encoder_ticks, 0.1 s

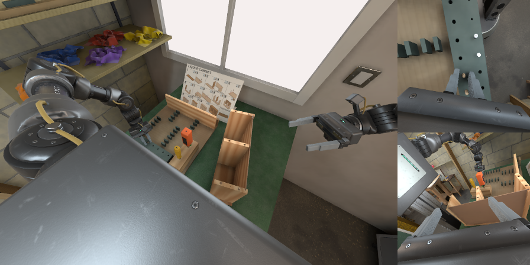R joints 86 31 -85 75 -71 64 38, 502 -105 396, -54 77 -34, 84 47 -27, 110. L joints 71 79 -120 94 -43 11 -8, 281 533 61, -11 -29 -95, -94 35 0, 22. Torso joints 877. Base. Head 34 55. Camera 110 40 762, 47 32 -82, 56 -83 0
3021,2398,1075,2901,1237,2776,2482,110,2851,2945,677,3119,1560,2176,1962,22,877,0,0,2048,2433,2678

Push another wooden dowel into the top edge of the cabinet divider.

3022,2397,1074,2900,1237,2777,2481,110,2853,2944,677,3122,1554,2170,1966,0,877,0,0,2048,2433,2678
